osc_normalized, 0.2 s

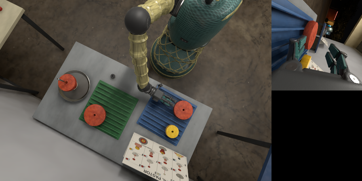R 638 145 95, -2 98 -19, 0 19 98, 73. Base. Camera 815 -28 1229, -11 -8 -99, -51 86 -1

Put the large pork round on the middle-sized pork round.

[-0.003, 0.080, -0.122, 0.000, 0.000, 0.000, -0.30, 0.000, 0.000, 0.000]
